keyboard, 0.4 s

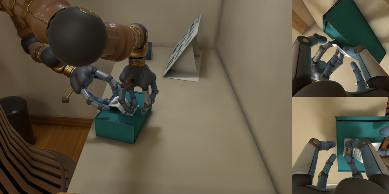R -8 585 864, 5 100 -2, -47 4 88, 48, tips 0 -35 179, 33 -1 178, 0 33 178, -34 0 179. L -112 565 895, 85 47 -25, -45 88 13, 26, tips 0 24 182, 70 0 179, 0 -22 173, -70 0 179. Base. Camera 689, 2 53 85, 100 -3 0

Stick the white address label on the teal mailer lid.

R> z11 index 2 0 1 middle 0 1 0 L> z12 thumb 0 7 3
